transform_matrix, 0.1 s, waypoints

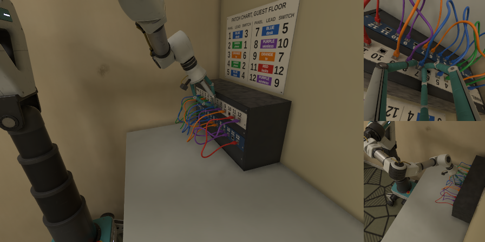R 711 -11 1015, 50 11 -86, -4 99 10, 15, tips 0 -28 198, 6 4 200, -6 3 200. Base. Camera 395 -685 1262, 22 89 -40, 96 -27 -6
matrix: -0.863 -0.040 0.503 0.711 0.016 0.994 0.105 -0.011 -0.504 0.099 -0.858 1.015; gripper: 0.015; thumb: 0.000 -0.028 0.198; index: 0.006 0.004 0.200; middle: -0.006 0.003 0.200
base: 0.000 0.000 0.000

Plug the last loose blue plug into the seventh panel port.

matrix: -0.884 -0.102 0.456 0.700 -0.069 0.994 0.088 -0.013 -0.463 0.047 -0.885 1.013; gripper: 0.000; thumb: 0.000 -0.025 0.200; index: 0.002 0.001 0.200; middle: -0.002 0.002 0.200
base: 0.000 0.001 0.000
